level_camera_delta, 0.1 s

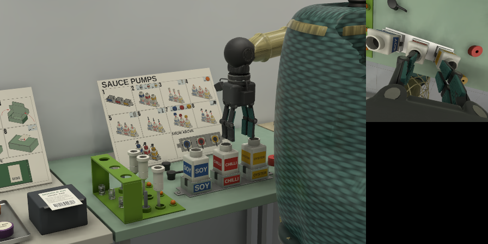R 154 505 1675, 0 100 1, 87 -1 50, 56. Camera 660, 0 27 96, 100 1 0

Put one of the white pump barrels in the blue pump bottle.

R461498468500500500500
